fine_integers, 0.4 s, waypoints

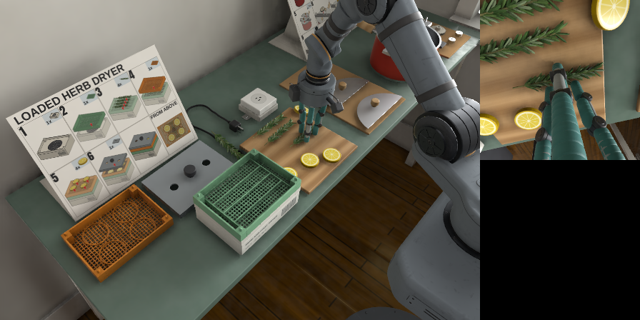R 568 -167 29, 0 0 -100, 50 -87 0, 32. Base. Camera 104 610 888, 46 -48 -74, -72 -69 0
56765,-16687,2920,-30326,-8034,-12,3219,0,0,0

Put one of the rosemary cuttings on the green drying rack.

54089,-8568,11409,-30327,-8048,-17,3101,-15,0,0
